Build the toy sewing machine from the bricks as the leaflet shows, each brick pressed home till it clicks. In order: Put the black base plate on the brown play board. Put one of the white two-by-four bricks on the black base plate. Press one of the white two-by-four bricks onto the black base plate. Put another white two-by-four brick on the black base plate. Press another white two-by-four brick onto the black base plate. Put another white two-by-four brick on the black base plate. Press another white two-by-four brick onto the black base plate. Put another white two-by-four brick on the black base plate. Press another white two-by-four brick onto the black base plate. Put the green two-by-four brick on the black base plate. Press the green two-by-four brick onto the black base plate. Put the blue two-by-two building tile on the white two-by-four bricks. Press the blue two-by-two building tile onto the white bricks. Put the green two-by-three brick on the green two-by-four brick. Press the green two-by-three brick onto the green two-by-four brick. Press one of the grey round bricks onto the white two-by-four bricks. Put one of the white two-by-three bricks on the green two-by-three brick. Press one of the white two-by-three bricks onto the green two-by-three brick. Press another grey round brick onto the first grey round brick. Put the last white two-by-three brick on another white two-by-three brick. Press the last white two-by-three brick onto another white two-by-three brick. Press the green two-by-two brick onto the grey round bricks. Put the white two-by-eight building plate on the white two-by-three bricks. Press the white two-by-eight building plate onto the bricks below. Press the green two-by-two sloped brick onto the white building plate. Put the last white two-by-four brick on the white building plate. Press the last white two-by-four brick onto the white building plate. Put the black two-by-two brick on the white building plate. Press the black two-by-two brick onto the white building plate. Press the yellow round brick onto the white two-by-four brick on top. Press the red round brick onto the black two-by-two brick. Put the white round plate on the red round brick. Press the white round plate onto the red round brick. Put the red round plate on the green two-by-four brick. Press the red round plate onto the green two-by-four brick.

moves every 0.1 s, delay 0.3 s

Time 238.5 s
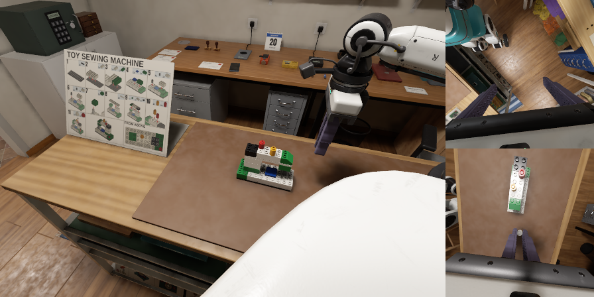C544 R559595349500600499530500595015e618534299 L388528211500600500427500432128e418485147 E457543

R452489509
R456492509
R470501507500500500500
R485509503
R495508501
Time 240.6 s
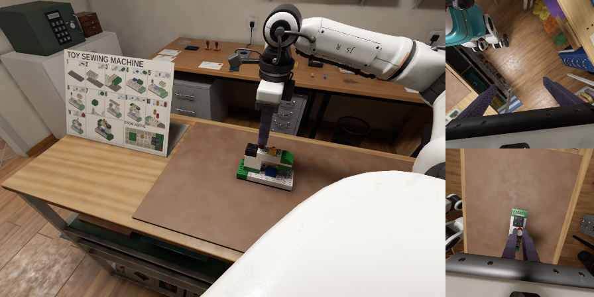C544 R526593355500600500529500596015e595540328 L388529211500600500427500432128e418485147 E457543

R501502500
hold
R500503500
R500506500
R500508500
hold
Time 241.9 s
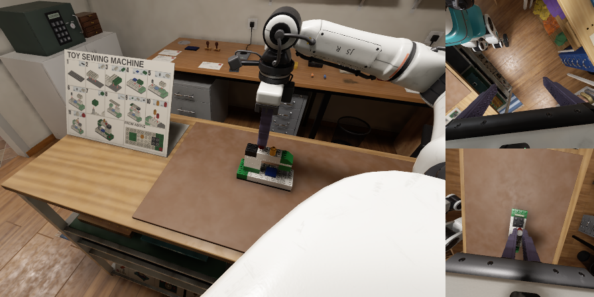C544 R526594355500600500529500596015e595540328 L388529211500600500427500432128e418485147 E457543

R500498500
R500491501
R500485501
R500489500
R500496499
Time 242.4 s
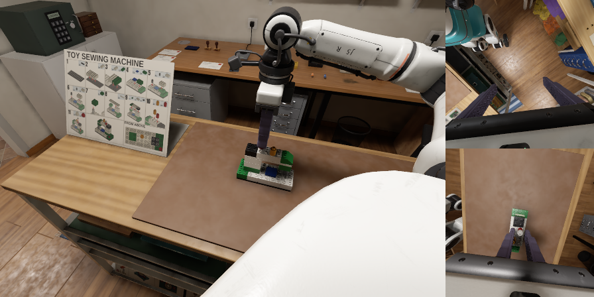C544 R527594355500600500529500596028e595540328 L388528211500600500427500432128e418485147 E457543

hold
R500500500500500500472
hold
hold
hold
hold
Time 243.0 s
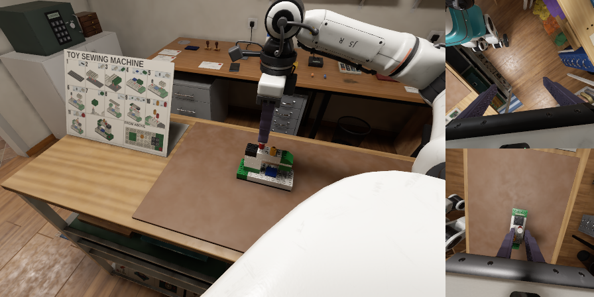C544 R526590355500600500529500596028e595539328 L388528211500600500427500432128e418485147 E457543

hold
R500501500
R500504500
R500507500
R500508500
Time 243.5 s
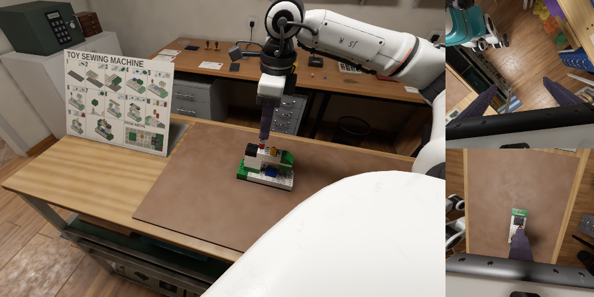C544 R526590355500600500529500596000e595539328 L388528211500600500427500432128e418485147 E457543

R500507500
R500505500
hold
hold
R500501500
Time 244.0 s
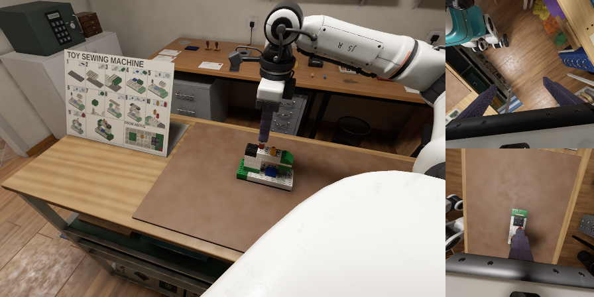C544 R526592355499600500529500596000e595540328 L388529211500600500427500432128e418485147 E457543

R501496499
R501489499
R505484500
R520487499
R536494499
R547503498
R550510498e533496464
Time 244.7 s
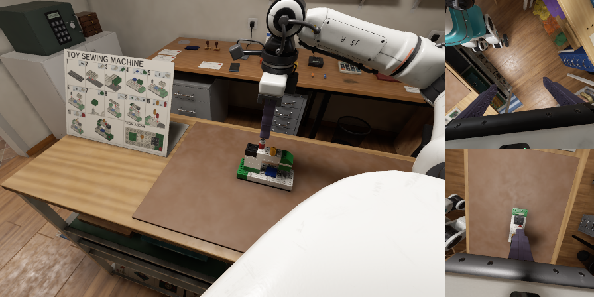C544 R529587355499600500529500596000e598539326 L388528211500600500427500432128e418485147 E457543

R551513498e529497463
R550512498e526498462
R551512498
R551513497
R551513498
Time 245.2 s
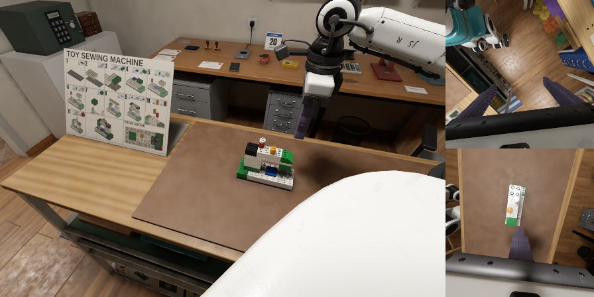C544 R552590354499600500529500596000e612536310 L388528211500600500427501432128e418485147 E457543

R551512498500500499538
R551512498e509500472
R551512498e507502475
R551513498
R551513498
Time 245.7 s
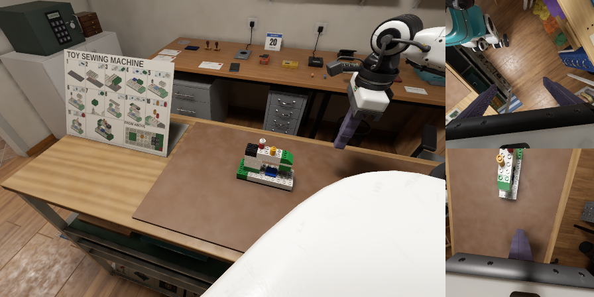C544 R583598353499600500529500596000e622534288 L388528211500600500427500432128e418485147 E457543

R550512498
R550512498e502502489
R551513498e502506491
R551513498
R551513498
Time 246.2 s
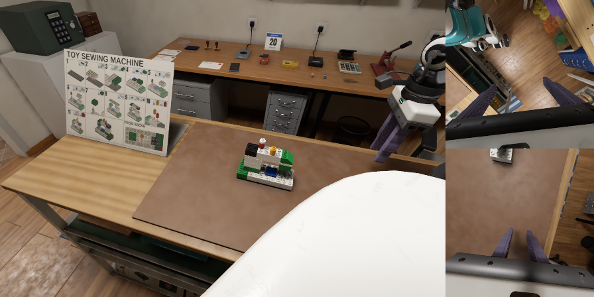C544 R610605352499600500529500596038e625534278 L388528211500600500427500432128e418485147 E457543

R551512498
R550512499e499508506
R550512498
R549512499500500499500
R545511499
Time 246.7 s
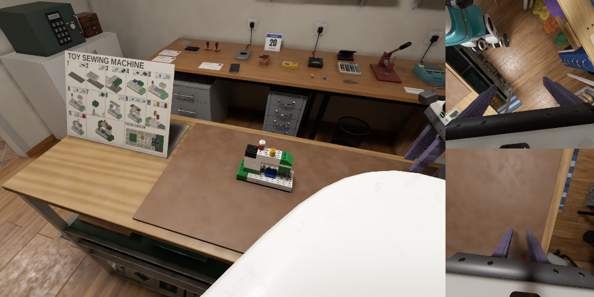C544 R636612351499600500529500596038e625537277 L388530211500600500427501432128e418486147 E457543

R534508500
R522505501
R510502501
hold
hold
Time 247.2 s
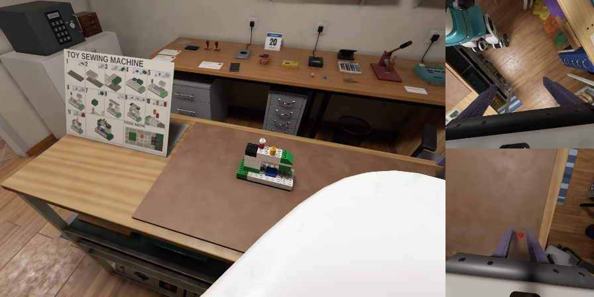C544 R661618350499600500529501596038e623541288 L388528211500600500427500432128e418485147 E457543

hold
R500504501500500500497
R500508502500500500496
R499513502
R500515501
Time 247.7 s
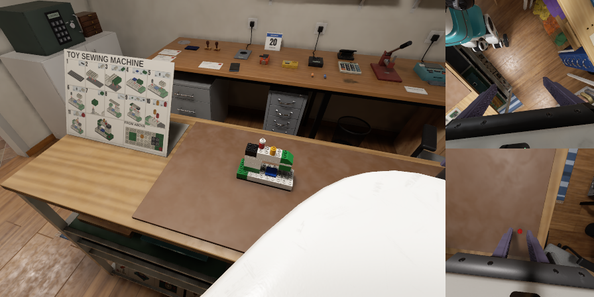C544 R663618350500600500529500596038e623541288 L388528211500600500427500432128e418485147 E457543

R500513500500500499497
R500510500
R500505500500500500497
hold
R500500500500500500497
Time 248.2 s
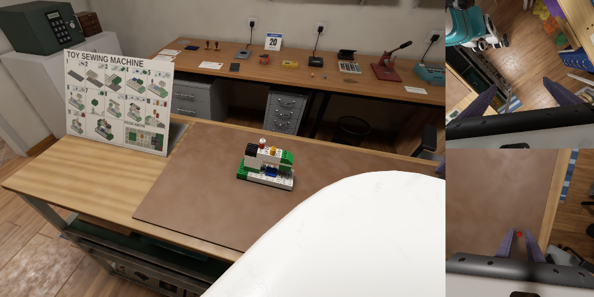C544 R663624351500600500529500596031e622543289 L388528211500600500427500432128e418485147 E457543

hold
R500500500500500500497
hold
R500500500500500500497
hold
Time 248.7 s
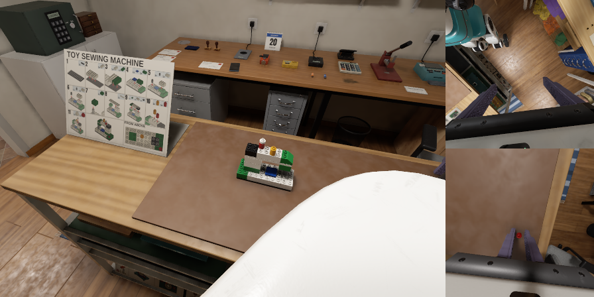C544 R663626351500600500529500596025e622544290 L388528211500600500427500432128e418485147 E457543

R500500500500500500497
hold
R500500500500500500497
hold
hold
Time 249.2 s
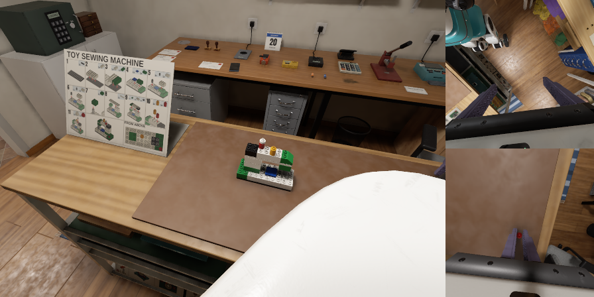C544 R663626351500600500529500596016e622544290 L388528211500600500427500432128e418485147 E457543

hold
R500502500
R500503500500500500496
R500503500500500500509
hold
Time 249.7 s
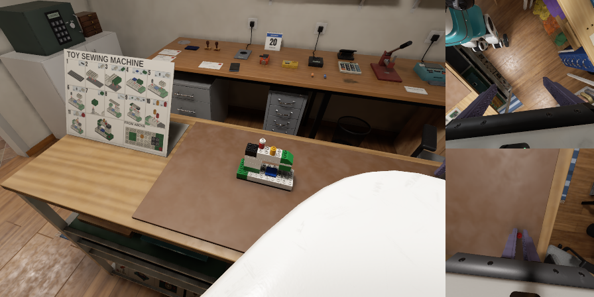C544 R663626351500600500529500596015e622544290 L388528211500600500427500432128e418485147 E457543

hold
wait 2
R499495500500500501490
R495486500
R482477502500503501500e504490488
R468473503500505500500e505489482 Le500499501
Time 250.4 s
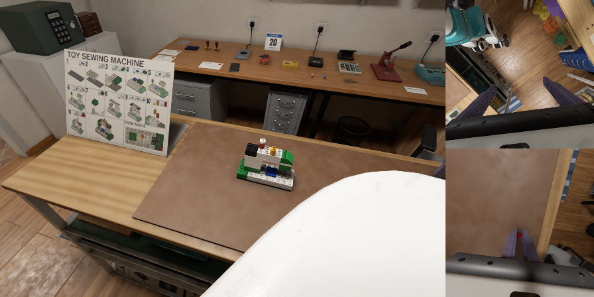C544 R663626351501600500529500596015e622544289 L388528211500600500427500432128e418485147 E457543

R457478504500506500500e505490482
R450485505500507501500
R447489506499508501500
R447489506499508501500
R446488506500507501500e500498499
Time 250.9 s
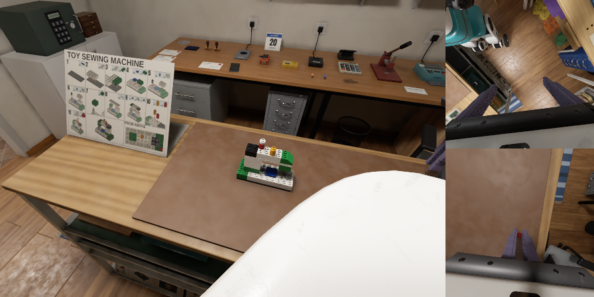C544 R645614353501600501538499593015e624538280 L388529211500600500427500432128e418485147 E457543

R446489505500507501500
R447489506500508501500
R447489506500508501500
R447489506500507501500
R447488506500507501500e495502520
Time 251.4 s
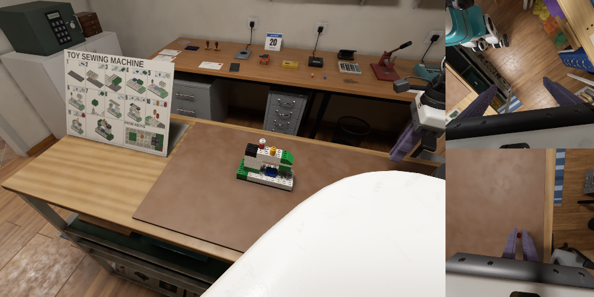C544 R618608355501600500550499587015e624536280 L388529211500600500427500432128e418485147 E457543

R447488506500507501500e494505523
R447489506500507501500
R448489506500508501500
R448489505500508501500
R447488506500507501500
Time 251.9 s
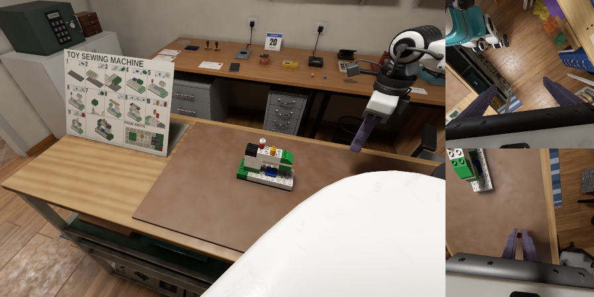C544 R586601359500600500562499578015e621535292 L388529211500600500427500432128e418485147 E457543

R447488506500507501500
R447489506499508500500
R447489506500508500500
R447488506500507500500
R448488506500507501500
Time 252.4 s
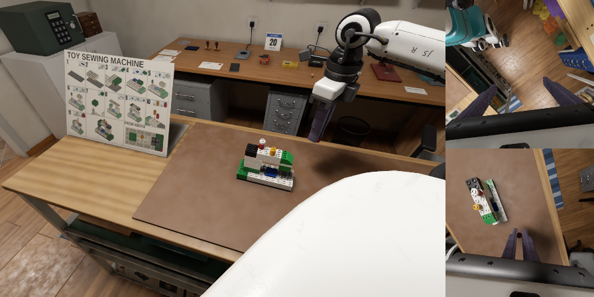C544 R560595361500600500572500570015e614536306 L388529211500600500427500432128e418485147 E457543

R448489506500508501500
R448490506501508500500
R448496505501507500500
R453505505500507501500
R470526503500507501500
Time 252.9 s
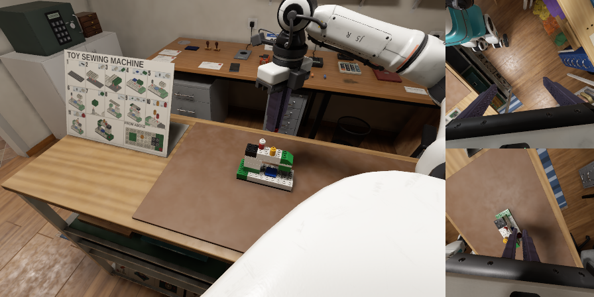C544 R528588364500600500582500557015e592539330 L388529211500600500427500432128e418485147 E457543

R487545502501507500500e497507502
R497552500501504501500
R501549500
R502538500
R500524500
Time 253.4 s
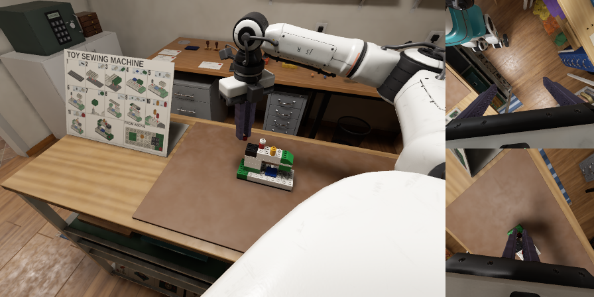C544 R514601366501600500588499547015e582541336 L388528211500600500427500432128e418485147 E457543

R500511500500500500500
R500504500
hold
hold
R502502497500502500500
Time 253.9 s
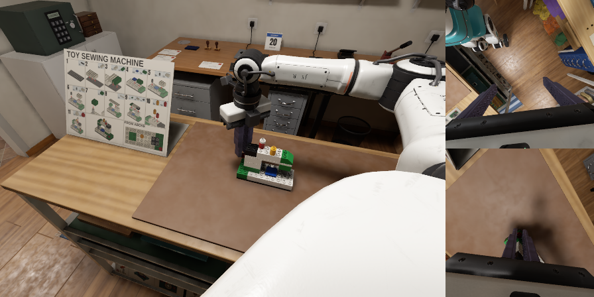C544 R514616366500600500588500547015e583545335 L388528211500600500427500432128e418485147 E457543

R504505495500503500500
R503506496
R501505498
R501504499
hold
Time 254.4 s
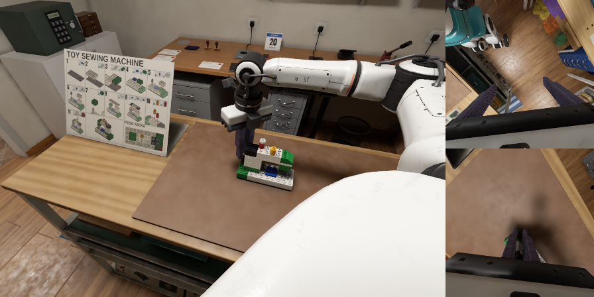C544 R515617364500600500590500545015e584545334 L388528211500600500427500432128e418485147 E457543

hold
R501502501
hold
R500502501
R499502500
hold
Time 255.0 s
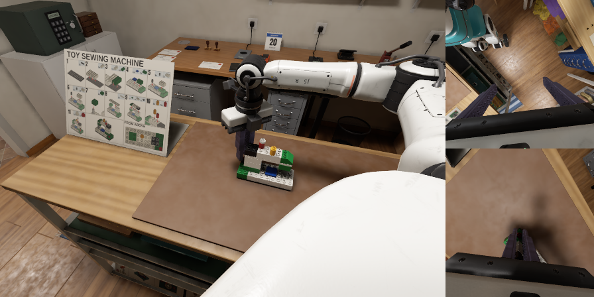C544 R515618364499600500590500545015e584545334 L388528211500600500427500432128e418485147 E457543

R500502499
hold
R500503500
R500504500
R500507500
R500510500
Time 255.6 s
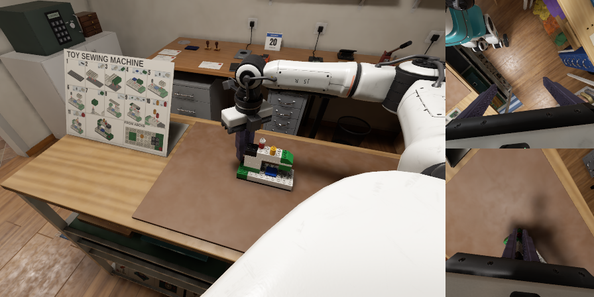C544 R515618364500600500590500545015e584545334 L388528211500600500427500432128e418485147 E457543

hold
hold
hold
R500504500
R500498500
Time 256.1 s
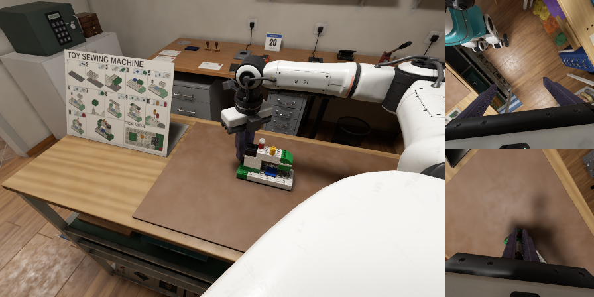C544 R515618365500600500590500544015e584546335 L388528211500600501427501432128e418485148 E457543

R500494500
R500491500
R500494500
R500498500
hold
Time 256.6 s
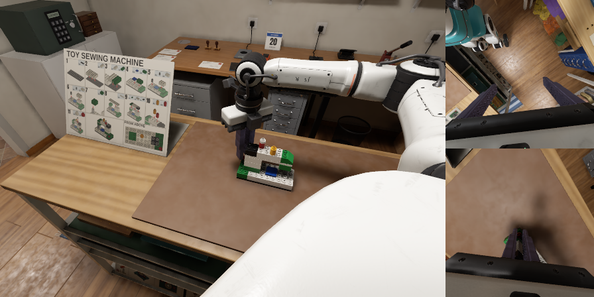C544 R515616364500600500590500545015e585545334 L388528211500600500427500432128e418485147 E457543

hold
R500504501
R500507501500500499500
R500508501
R499506500
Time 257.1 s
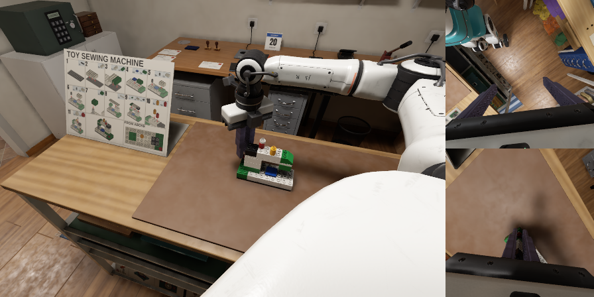C544 R515616364500600500590500545015e584545334 L388528211500600500427500432128e418485147 E457543

R499503501
hold
R500502501
R501502500
R501502499
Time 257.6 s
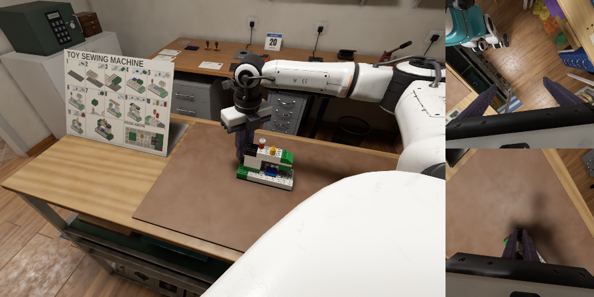C544 R515618365501600500590499544015e583546335 L388528211500600500427500432128e418485147 E457543

R500502498
R499502498
R498502499
R499503501
hold
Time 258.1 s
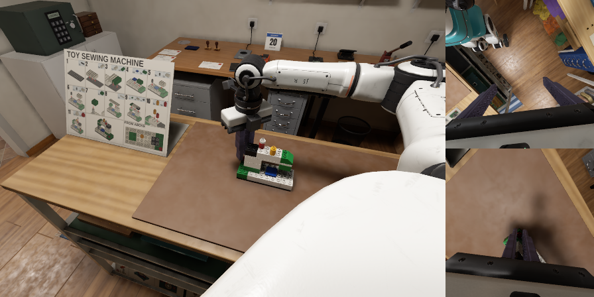C544 R515618364500600500590499544015e584546335 L388528211500600500427500432128e418485147 E457543

hold
R500505501
R500507500
R500510500
R500511501
hold
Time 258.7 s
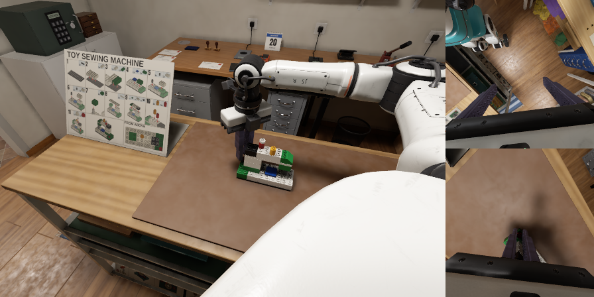C544 R515618365501600500590500544015e583546335 L388528211500600500427500432128e418485147 E457543

hold
hold
R500504500
R500502500500500500514
R500501500
hold
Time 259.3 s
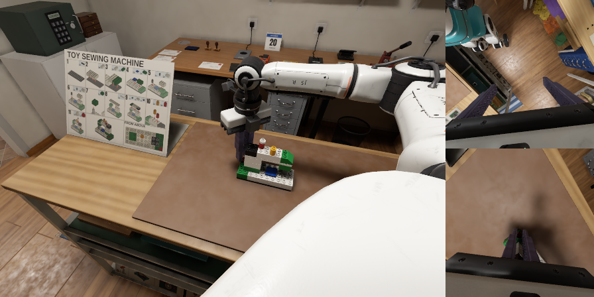C544 R515619365500600500590500544015e583546335 L388528211500600501427501432128e418485147 E457543

hold
hold
hold
R500498500
R500492500
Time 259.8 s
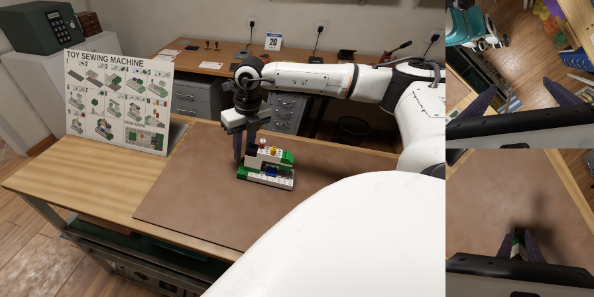C544 R515619364500600500590500544029e584546335 L388528211500600500427500432128e418485147 E457543

R500486500
R499490500
R500497500
hold
R500500500500500500472
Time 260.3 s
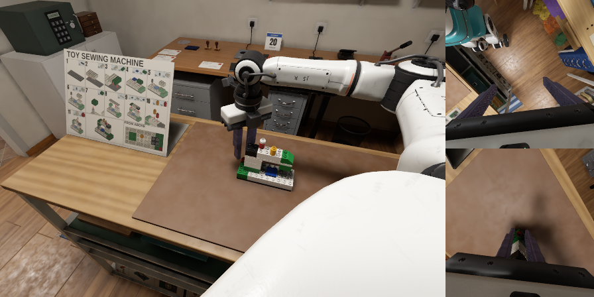C544 R515615364500600500590500544029e584545335 L388528211500600500427500432128e418485147 E457543

R500500500
hold
hold
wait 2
R500501500
R500504499
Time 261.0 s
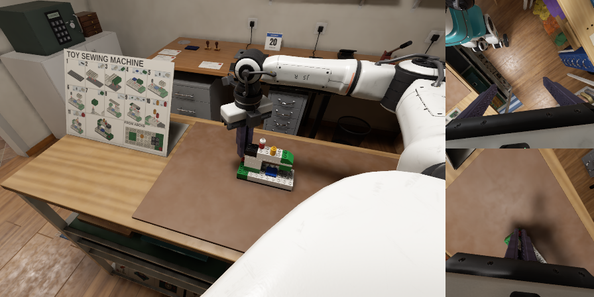C544 R515615364500600500590500544000e584545335 L388528211500600500427500432128e418485147 E457543

R501507498
R501508498
R501507499
R500505500
hold
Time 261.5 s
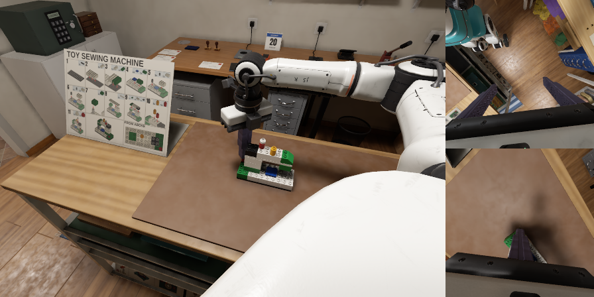C544 R515617364500600500590500545000e584545335 L388528211500600500427500432128e418485147 E457543

hold
R500501500
R500496500
R500489500
R500480500
R500467500
